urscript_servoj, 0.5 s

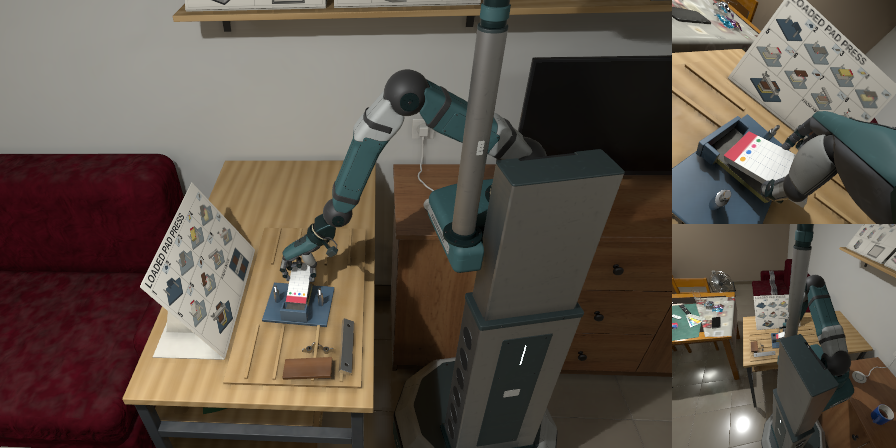R joints -84 50 109 -16 8, 99 561 87, -9 2 -100, 22 98 0, 34, tips 14 12 124, 15 77 125, 6 45 63. Torso joints 756. Base. Camera -939 557 1099, 78 -8 -63, -13 -99 -4
servoj([-1.4662, 0.8690, 1.9051, -0.2837, 0.1448])
rq_move(166)
set_thumb([0.014, 0.012, 0.124])
set_index([0.015, 0.077, 0.125])
set_middle([0.006, 0.045, 0.063])
set_torso([0.756])
set_base([0.000, 0.000, 0.0000])

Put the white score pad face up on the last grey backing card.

servoj([-1.4650, 0.8788, 1.9202, -0.3158, 0.2431])
rq_move(206)
set_thumb([0.015, 0.027, 0.123])
set_index([0.016, 0.062, 0.123])
set_base([0.000, 0.000, -0.0001])
